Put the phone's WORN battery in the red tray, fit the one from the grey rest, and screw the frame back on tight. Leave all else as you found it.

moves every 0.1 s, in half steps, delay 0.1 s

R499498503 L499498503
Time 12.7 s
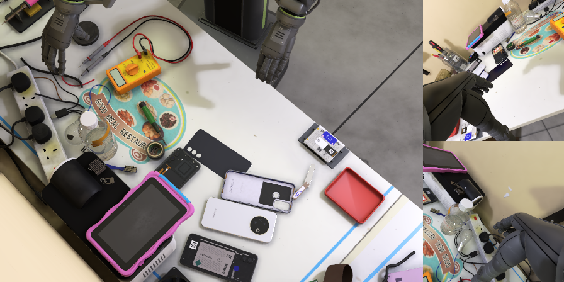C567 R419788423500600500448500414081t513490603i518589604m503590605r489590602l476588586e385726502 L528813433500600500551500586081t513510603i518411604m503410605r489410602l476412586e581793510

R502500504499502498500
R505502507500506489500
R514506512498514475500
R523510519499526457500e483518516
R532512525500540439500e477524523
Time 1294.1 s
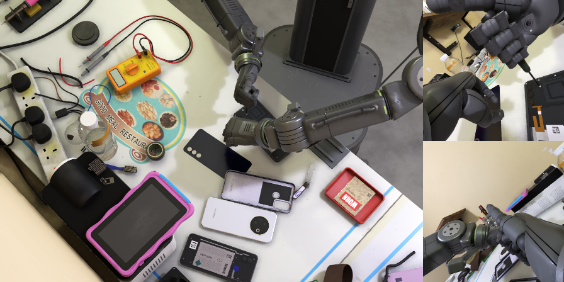C567 R523814402556494417418483445000t559578567i519536549m505534543r490533539l477530541e488810516 L507836394480598507592521468006t513474604i513447605m506463563r492466555l482467550e605778401

R484504492502566499500
R482504493502566499500
R480502493501566497500
R479502496499566498500e596520460
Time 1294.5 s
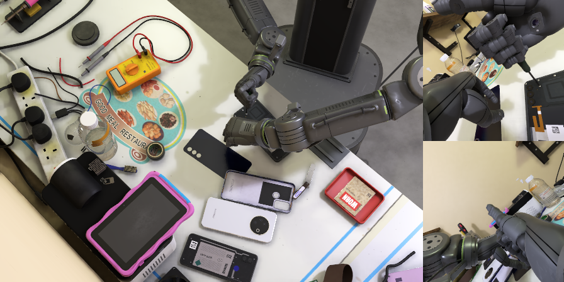C567 R518814400522495402404483480000t559578567i519536549m505534544r490533539l477530541e507817515 L507836394480598507592521468006t513474604i513447605m506463563r492466555l482467550e605778401

R480502498499566498500e588514450
R481502501500562500500
R484502503500558500500
R486502504500548500500
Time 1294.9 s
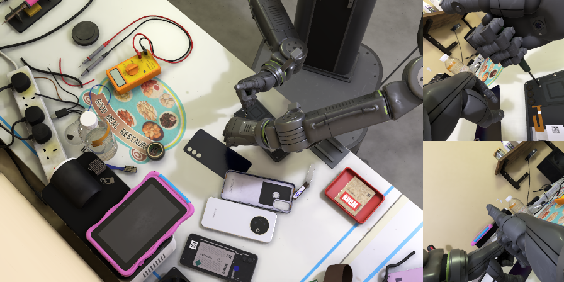C567 R514814399485495401403483516000t559578567i519536549m505534544r490533539l477530541e521818507 L508836394480598507592521468006t513474604i513447605m506463563r492466555l482467550e605778401

R489502505499538498500e537500459
R493498503499524498500e515500470
R496494502
R498490501
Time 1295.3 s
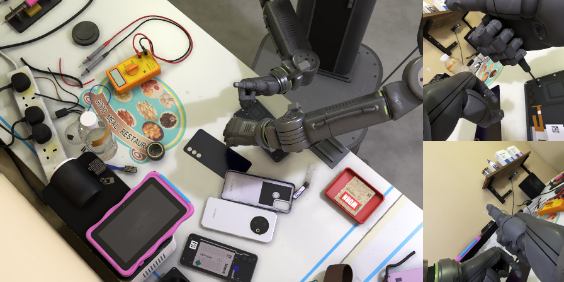C567 R511814399465495406408483535000t559578567i519536549m505534544r490533539l477530541e525819501 L507836394480598507592521468006t513474604i513447605m506463563r492466555l482467550e605778401

R499486503
hold
R501494502
hold
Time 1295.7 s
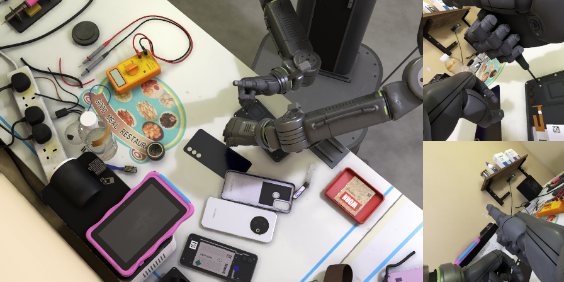C567 R511812400464495407408484536000t559578567i519536549m505534543r490533539l477530541e525818501 L508836394480598507592521468006t513474604i513447605m506463563r492466555l482467550e605778401

hold
R513498501498458501500
R529496501498416501500
R541496509500384500500e329478585
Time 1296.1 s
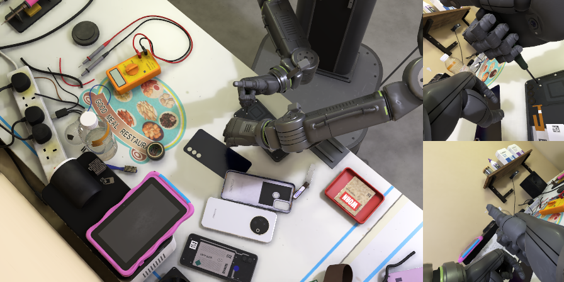C567 R513812399483494402403484518000t559578567i519536549m505534543r490533539l477530541e518819507 L508836394480598507592521468006t513474604i513447605m506463563r492466555l482467550e605778401

R544496516500372500500
R543498525500368500500
R539498531498368501500
R533500536501368502500
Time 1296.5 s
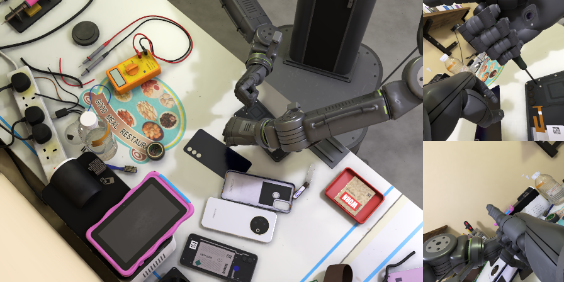C567 R523811402555492417417483447000t559578567i519536549m505534543r490533539l477530541e485809515 L507836394480598507592521468006t513474604i513447605m506463563r492466555l482467550e605778401

R525504539503370503500
R510506544503372503500
R498508546504370505500
R489508550504368505500
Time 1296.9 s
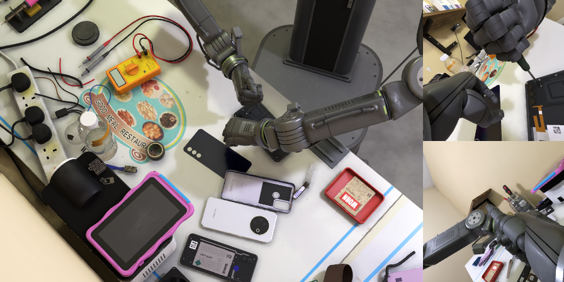C567 R528811410597491476475481405000t559578567i519536549m505534543r490533539l477530541e457786496 L507836394480598507592521468006t513474604i513447605m506463563r492466555l482467550e605778401

R486510549505372507500
R487510536505406507500
hold
R498504510
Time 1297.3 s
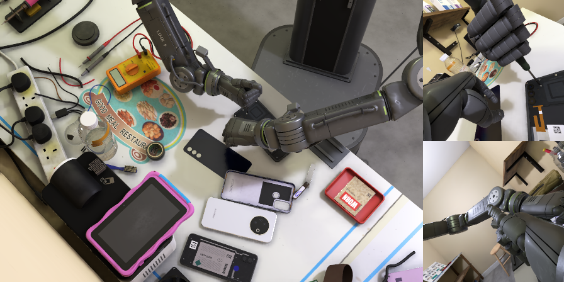C567 R526813418594493532531483406000t559578567i519536549m505534543r490533539l477530541e455776479 L507836394480598507592521468006t513474604i513447605m506463563r492466555l482467550e605778401

R502504506
hold
R503504501
R502502499
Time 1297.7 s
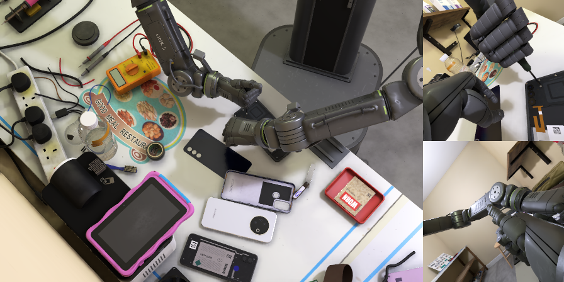C567 R526813419594494535533484407000t559578567i519536549m505534543r490533539l477530541e456776478 L507836394480598507592521468006t513474604i513447605m506463563r492466555l482467550e605778401

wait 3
R500500500
R500502500
R500506500
R501506497500508500500
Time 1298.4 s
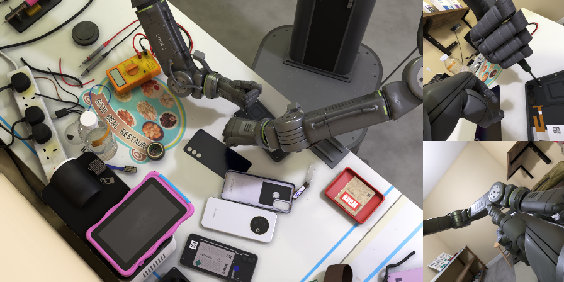C567 R526814418594494535533484407000t559578567i519536549m505534544r490533539l477530541e456776478 L507836394480598507592521468006t513474604i513447605m506463563r492466555l482467550e605778401

R502504495500518500500
R503504492500530500500
R506504489500540500500
R505504487499544498500
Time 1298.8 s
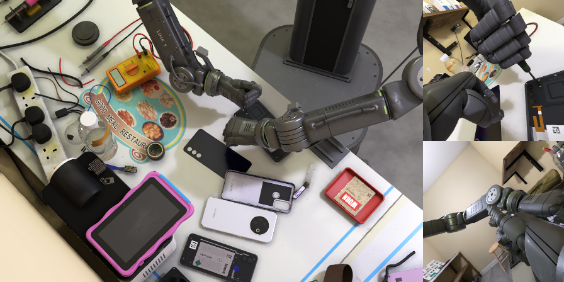C567 R527814417598495521520483403000t559578567i519536549m505534544r490533539l477530541e455778482 L507836394480598507592521468006t513474604i513447605m506463563r492466555l482467550e605778401

R505502487501546497500
R503502486501548497500
R503502486501548497500
R503502486502548499500e512532549
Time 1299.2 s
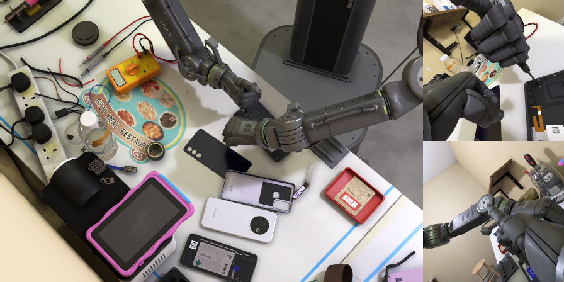C567 R527814413600495493493483402000t559578567i519536549m505534544r490533539l477530541e455782491 L507836394480598507592521468006t513474604i513447605m506463563r492466555l482467550e605778401

R503504486500548500500
R501504487500548500500
R499502487499548498500
R499502487501548497500
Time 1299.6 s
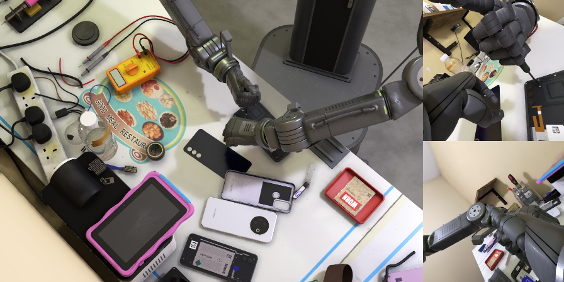C567 R527814409594495466466483408000t559578567i519536549m505534544r490533539l477530541e459788500 L507836394480598507592521468006t513474604i513447605m506463563r492466555l482467550e605778401

R496502486501550497500
R496502486499554498500
R494502485499558498500e585574558
R492502486499562498500
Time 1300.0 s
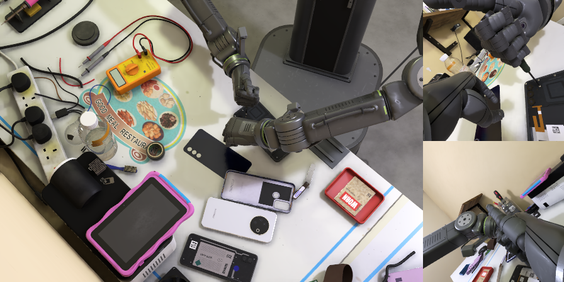C567 R526814406580494440440483422000t559578567i519536549m505534543r490533539l477530541e470800510 L507836394480598507592521468006t513474604i513447605m506463563r492466555l482467550e605778401

R489502485502564499500
R486502486502566499500
R484502487501566497500
R483504490501566497500
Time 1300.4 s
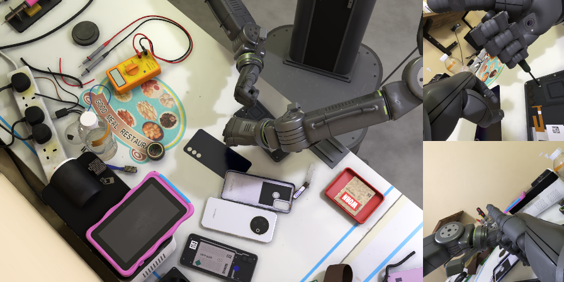C567 R522814402552494415416483449000t559578567i519536549m505534543r490533539l477530541e488811516 L507836394480598507592521468006t513474604i513447605m506463563r492466555l482467550e605778401

R484504492502566499500
R482504493502568499500
R481504495501568497500e605526471
R481502497499566498500e591518459
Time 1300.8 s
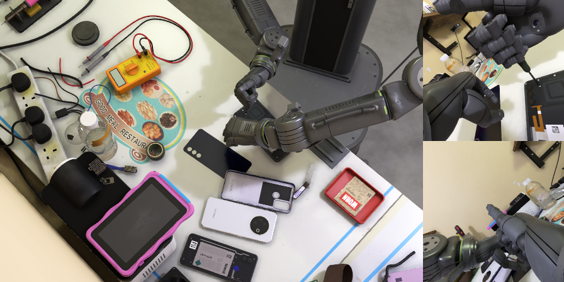C567 R518814400516495401403483485000t559578567i519536549m505534544r490533539l477530541e507817515 L508836394480598507592521468006t513474604i513447605m506463563r492466555l482467550e605778401

R482502499499566498500e586514451
R481502501499562498500
R484502503499556498500
R486502504499548498500
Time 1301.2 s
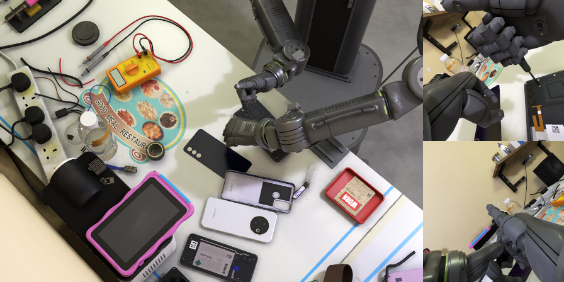C567 R513814399481494402403483520000t559578567i519536549m505534544r490533539l477530541e521819507 L507836394480598507592521468006t513474604i513447605m506463563r492466555l482467550e605778401

R489502505499538498500e539498458
R493498503499526498500e519498468
R496494502
R498490501
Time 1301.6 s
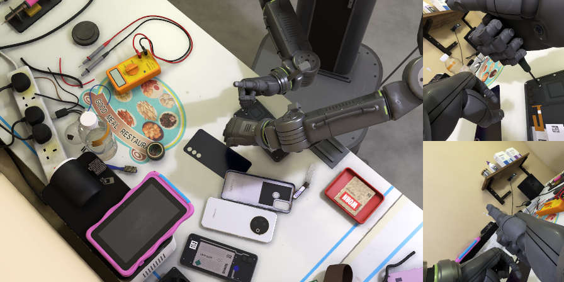C567 R511814400464494407408484536000t559578567i519535549m505534544r490533539l477530541e525818501 L507836394480598507592521468006t513474604i513447605m506463563r492466555l482467550e605778401

R501488502
R501490502500500500500
R501494502
hold
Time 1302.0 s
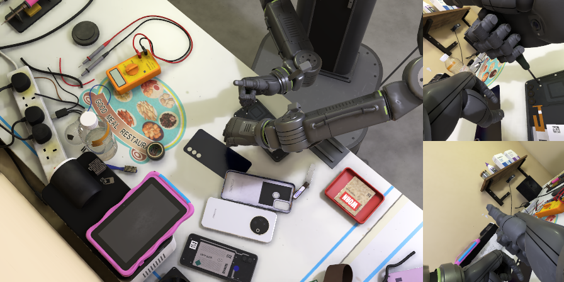C567 R511812400463494407408484537000t559578567i519535549m505534543r490533539l477530541e526818501 L508836394480598507592521468006t513474604i513447605m506463563r492466555l482467550e605778401

hold
R513498501500458500500
R529496501500416500500
R539496510500384500500e329480585
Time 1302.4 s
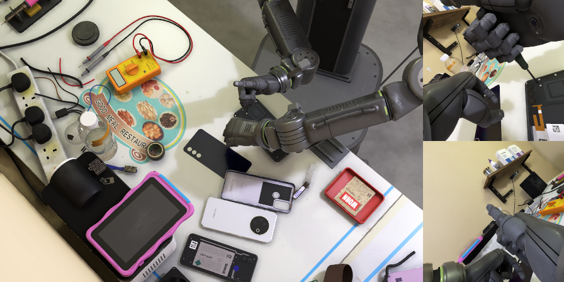C567 R513812399482495402403484518000t559578567i519535549m505534543r490533539l477530541e519819507 L508836394480598507592521468006t513474604i513447605m506463563r492466555l482467550e605778401

R542496517500372500500
R542498523498368501500
R540498529500368500500
R534500535500368500500e289376452
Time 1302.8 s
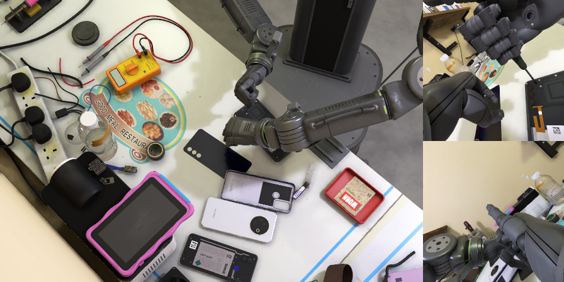C567 R523811402555492417417483447000t559578567i519535549m505534543r490533539l477530541e485809515 L507836394480598507592521468006t513474604i513447605m506463563r492466555l482467550e605778401

R524504542503370501500e305350402
R508506544503370503500
R496508547504370505500
R488508548503368507500
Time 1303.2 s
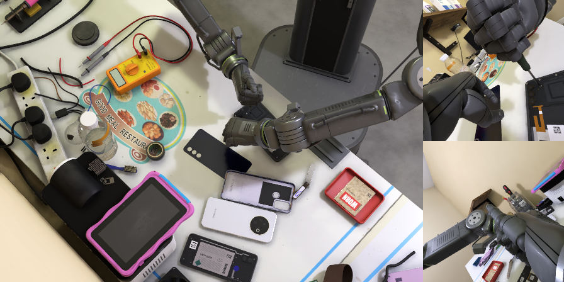C567 R528811410597491476475481405000t559578567i519535549m505534543r490533539l477530541e457786496 L507836394480598507592521468006t513474604i513447605m506463563r492466555l482467550e605778401

R485510547505372507500
R487508536505406507500
R493506520
R498504510
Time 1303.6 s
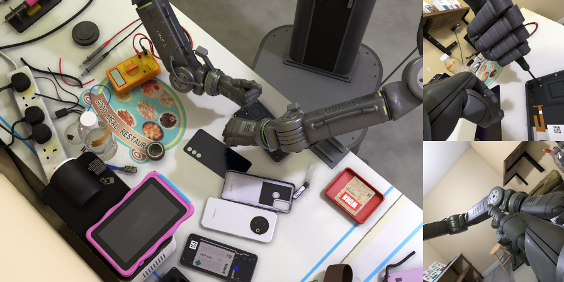C567 R526813418594493532531483406000t559578567i519535549m505534543r490533539l477530541e455776479 L507836394480598507592521468006t513474604i513447605m506463563r492466555l482467550e605778401

R502504504
hold
R503504501
hold
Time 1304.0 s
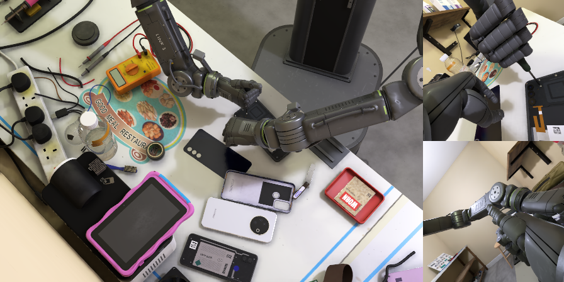C567 R526813419594494535533484407000t559578567i519535549m505534543r490533539l477530541e456776478 L507836394480598507592521468006t513474604i513447605m506463563r492466555l482467550e605778401

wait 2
R502502499
R502504499
R501504497501508502500
R502504495500518500500
